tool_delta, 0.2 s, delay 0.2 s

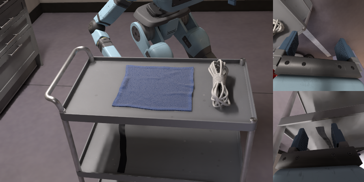R -154 1095 1415, -3 97 -23, 99 0 -14, 60. L 424 566 1429, 0 100 0, 82 0 58, 94. Camera 1680, -5 59 81, 100 8 0

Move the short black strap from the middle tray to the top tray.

R434496558499507496500 L500500500
